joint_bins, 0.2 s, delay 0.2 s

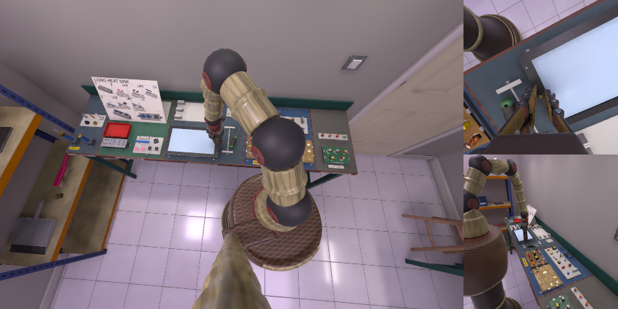R joints -16 35 43 88 1 13 -122, 513 138 40, 0 1 -100, 69 72 1, 17. Torso joints 423. Base. Camera 33 179 1053, 34 -10 -93, -27 -96 0

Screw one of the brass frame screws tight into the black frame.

128 128 129 128 127 129 85 33 128 128 128 128
